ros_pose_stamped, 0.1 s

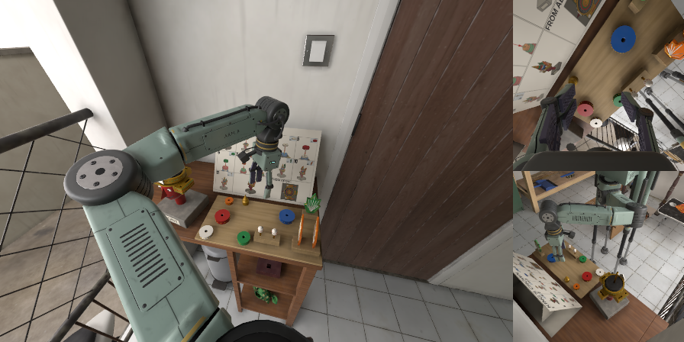R 689 29 157, -5 9 -99, -86 -51 0, 72. Camera 242 7 567, 79 7 -61, 8 -100 0
pose: {position: {x: 0.6885, y: 0.0290, z: 0.1570}, orientation: {x: -0.867, y: 0.495, z: 0.043, w: 0.027}}
gripper: {position: 0.0724}

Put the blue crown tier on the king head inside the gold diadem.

pose: {position: {x: 0.6860, y: -0.0199, z: 0.1325}, orientation: {x: -0.866, y: 0.500, z: 0.022, w: 0.012}}
